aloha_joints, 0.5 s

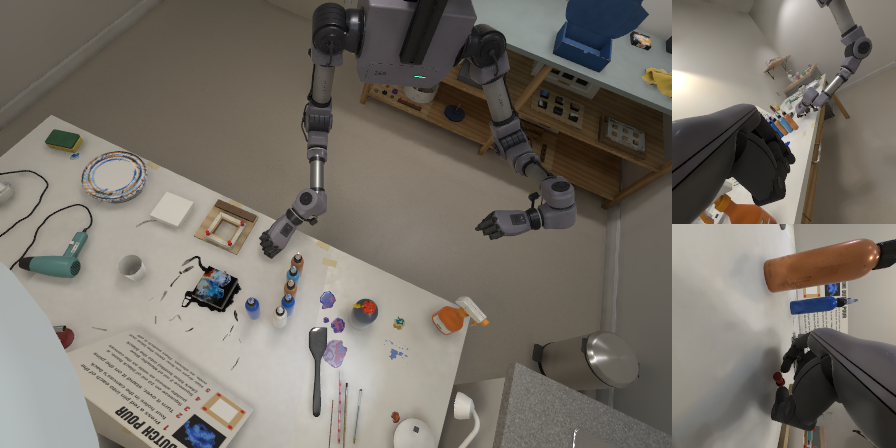R joints -4 0 80 -64 -49 31, 453 -397 759, -3 -71 -70, 97 -18 14, 9, tips 16 29 108, 22 64 109, 5 43 74, -11 40 66, -27 37 60. L joints 23 35 96 99 -98 -63, 481 269 977, 2 -42 -91, -3 91 -42, 0, tips 21 -44 80, 20 -45 124, 5 -44 74, -11 -40 66, -27 -38 60. Torso joints 462. Base. Camera 958 -333 1914, -45 14 -88, 4 99 14
[0.393, 0.617, 1.684, 1.732, -1.703, -1.095, 0.00, 0.021, -0.044, 0.080, 0.020, -0.045, 0.124, 0.005, -0.044, 0.074, -0.011, -0.040, 0.066, -0.027, -0.038, 0.060, -0.070, 0.000, 1.404, -1.114, -0.849, 0.535, 0.10, 0.016, 0.029, 0.108, 0.022, 0.064, 0.109, 0.005, 0.043, 0.074, -0.011, 0.040, 0.066, -0.027, 0.037, 0.060, 0.462, 0.000, 0.000, 0.000]

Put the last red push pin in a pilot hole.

[0.393, 0.617, 1.684, 1.732, -1.703, -1.095, 0.00, 0.021, -0.044, 0.080, 0.020, -0.047, 0.125, 0.005, -0.044, 0.074, -0.011, -0.040, 0.066, -0.027, -0.038, 0.060, -0.068, 0.002, 1.384, -1.124, -0.840, 0.555, 0.10, 0.016, 0.029, 0.108, 0.022, 0.064, 0.109, 0.005, 0.043, 0.074, -0.012, 0.040, 0.065, -0.027, 0.037, 0.059, 0.462, 0.000, 0.000, 0.000]
